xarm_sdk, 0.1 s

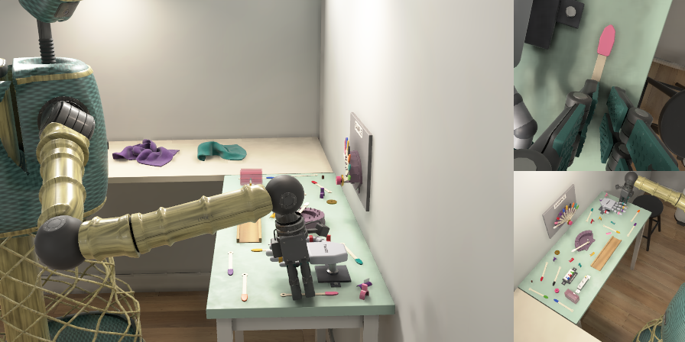R 503 -886 23, 16 -7 -98, -36 -93 0, 14. Camera -7 -1924 677, 35 89 -31, 93 -37 -2
arm.set_servo_cartesian([502.8, -886.2, 23.5, 179.8, -10.0, -21.1])
arm.set_gripper_position(108)

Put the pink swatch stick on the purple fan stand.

arm.set_servo_cartesian([500.1, -893.3, 22.4, 179.8, -10.0, -21.1])
arm.set_gripper_position(112)
